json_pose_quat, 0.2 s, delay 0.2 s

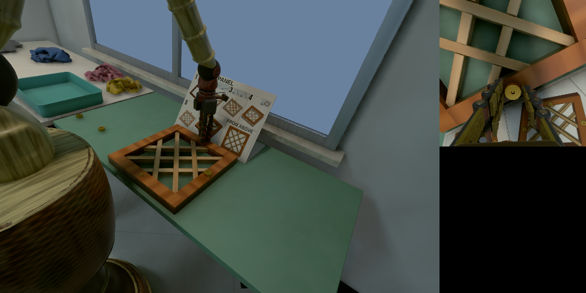R 606 -125 64, 0 0 -100, 52 86 0, 33. Base. Camera -67 -546 567, 73 37 -57, 52 -85 12
{"arm": {"position": [0.606, -0.125, 0.064], "rotation": [0.001, 0.268, 0.964, -0.001], "gripper": 0.033}, "base": [0.000, 0.000, 0.000]}

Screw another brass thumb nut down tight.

{"arm": {"position": [0.605, -0.125, 0.064], "rotation": [0.002, 0.465, 0.885, -0.002], "gripper": 0.020}}
